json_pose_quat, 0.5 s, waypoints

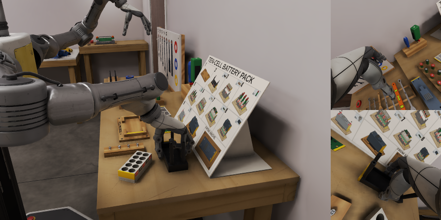R 580 -325 20, 0 0 -100, 100 0 0, 57, tips 12 13 134, 26 86 136, 7 86 136, -11 43 72. L 560 367 326, 0 0 -100, -100 0 0, 104, tips 9 10 133, 25 -112 135, 6 -113 135, -11 -113 131. Base. Camera 419 -1038 448, 18 91 -36, 98 -21 -2
{"right": {"position": [0.580, -0.325, 0.020], "rotation": [0.000, -0.707, -0.707, 0.001], "gripper": 0.057, "thumb": [0.012, 0.013, 0.134], "index": [0.026, 0.086, 0.136], "middle": [0.007, 0.086, 0.136], "ring": [-0.011, 0.043, 0.072]}, "left": {"position": [0.560, 0.367, 0.326], "rotation": [0.002, 0.707, -0.707, -0.001], "gripper": 0.104, "thumb": [0.009, 0.010, 0.133], "index": [0.025, -0.112, 0.135], "middle": [0.006, -0.113, 0.135], "ring": [-0.011, -0.113, 0.131]}, "base": [0.000, 0.000, 0.000]}

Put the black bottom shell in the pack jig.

{"right": {"rotation": [-0.001, -0.707, -0.707, 0.001], "gripper": 0.039, "thumb": [0.013, 0.034, 0.131], "index": [0.025, 0.073, 0.134], "middle": [0.007, 0.075, 0.133], "ring": [-0.011, 0.043, 0.067]}, "left": {"rotation": [0.001, 0.707, -0.707, 0.000]}}
